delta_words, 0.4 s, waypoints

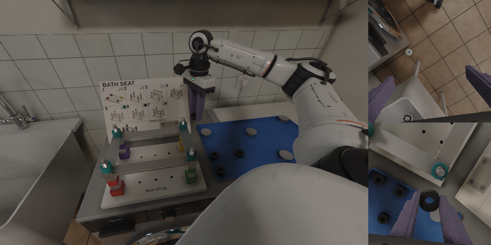R 47 325 480, -2 100 -2, -51 1 86, 33. L -404 235 -28, 0 100 0, -27 0 -96, 128. Base. Head -46 37. Camera 521, 0 60 80, 100 0 0

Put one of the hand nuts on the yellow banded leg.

R left 49 up 31 near 15 tipaway 1 ccw 9 tipright 1 close 10 L right 0 B500500500 E501500
